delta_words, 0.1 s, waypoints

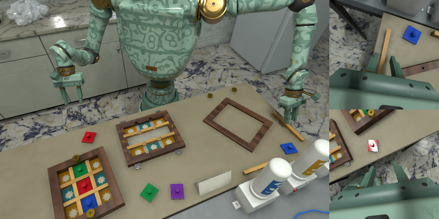R -390 628 613, 5 91 -42, -99 -2 -15, 50. L 583 711 585, 16 90 -40, -91 -1 -40, 34. Base. Camera 761, 1 74 67, 100 -1 0

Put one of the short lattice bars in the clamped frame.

R up 1 tipright 1 L down 2 tipaway 0 B500500500
